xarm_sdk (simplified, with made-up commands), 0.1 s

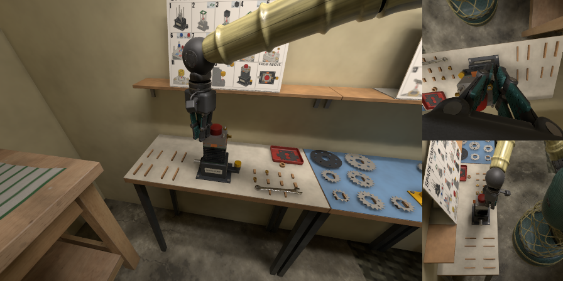R 596 44 221, 0 1 -100, 54 84 1, 12. Camera 138 2 509, 82 2 -57, 2 -100 0
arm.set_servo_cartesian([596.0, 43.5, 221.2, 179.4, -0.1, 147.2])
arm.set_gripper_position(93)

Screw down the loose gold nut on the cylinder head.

arm.set_servo_cartesian([603.1, 49.3, 221.0, 179.8, -0.5, 121.2])
arm.set_gripper_position(3)
